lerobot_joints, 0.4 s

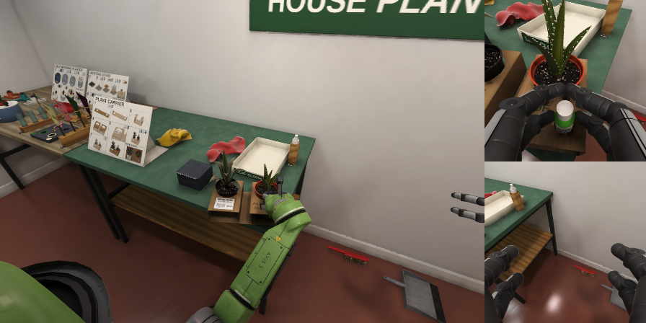R joints 27 20 65 42 77 -101 80, 714 -324 1137, 77 41 -50, 47 -88 0, 106, tips 19 -61 147, 18 61 147, -18 61 146, -18 -61 147. L joints -15 -4 54 67 -12 -85 154, 683 184 967, 74 39 -55, 46 -89 0, 0, tips 18 6 146, 18 -7 146, -18 -19 147, -18 18 146. Torso joints 666. Base. Head 26 35. Camera 114 37 1530, 74 35 -57, 43 -90 0
{"right_j1.pos": 27.4, "right_j2.pos": 19.5, "right_j3.pos": 64.5, "right_j4.pos": 42.4, "right_j5.pos": 77.3, "right_j6.pos": -101.3, "right_j7.pos": 79.7, "right_grip.pos": 84, "right_thumb_x.pos": 18.5, "right_thumb_y.pos": -61.2, "right_thumb_z.pos": 146.7, "right_index_x.pos": 18.4, "right_index_y.pos": 61.0, "right_index_z.pos": 146.6, "right_middle_x.pos": -18.4, "right_middle_y.pos": 60.9, "right_middle_z.pos": 146.4, "right_ring_x.pos": -18.4, "right_ring_y.pos": -60.8, "right_ring_z.pos": 146.8, "left_j1.pos": -14.8, "left_j2.pos": -4.3, "left_j3.pos": 53.7, "left_j4.pos": 67.0, "left_j5.pos": -11.7, "left_j6.pos": -85.1, "left_j7.pos": 154.0, "left_grip.pos": 0, "left_thumb_x.pos": 18.3, "left_thumb_y.pos": 5.8, "left_thumb_z.pos": 146.2, "left_index_x.pos": 18.4, "left_index_y.pos": -7.2, "left_index_z.pos": 145.9, "left_middle_x.pos": -18.4, "left_middle_y.pos": -18.8, "left_middle_z.pos": 146.5, "left_ring_x.pos": -18.4, "left_ring_y.pos": 18.2, "left_ring_z.pos": 146.5, "t1.pos": 665.8, "forward.pos": 0.0, "left.pos": 0.0, "turn_left.pos": 0.0, "pan.pos": 25.5, "tilt.pos": 34.8}

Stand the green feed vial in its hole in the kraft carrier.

{"right_j1.pos": 27.4, "right_j2.pos": 19.5, "right_j3.pos": 64.5, "right_j4.pos": 42.4, "right_j5.pos": 77.3, "right_j6.pos": -101.3, "right_j7.pos": 79.7, "right_grip.pos": 84, "right_thumb_x.pos": 18.5, "right_thumb_y.pos": -61.3, "right_thumb_z.pos": 146.7, "right_index_x.pos": 18.4, "right_index_y.pos": 61.3, "right_index_z.pos": 146.5, "right_middle_x.pos": -18.4, "right_middle_y.pos": 61.2, "right_middle_z.pos": 146.3, "right_ring_x.pos": -18.4, "right_ring_y.pos": -61.0, "right_ring_z.pos": 146.8, "left_j1.pos": -14.9, "left_j2.pos": -4.8, "left_j3.pos": 52.6, "left_j4.pos": 66.8, "left_j5.pos": -12.8, "left_j6.pos": -83.3, "left_j7.pos": 154.5, "left_grip.pos": 0, "left_thumb_x.pos": 18.3, "left_thumb_y.pos": 3.7, "left_thumb_z.pos": 145.2, "left_index_x.pos": 18.4, "left_index_y.pos": -3.7, "left_index_z.pos": 144.4, "left_middle_x.pos": -18.4, "left_middle_y.pos": -13.6, "left_middle_z.pos": 144.8, "left_ring_x.pos": -18.4, "left_ring_y.pos": 13.1, "left_ring_z.pos": 144.8, "t1.pos": 665.8, "forward.pos": 0.0, "left.pos": 0.1, "turn_left.pos": 0.0, "pan.pos": 25.5, "tilt.pos": 34.8}
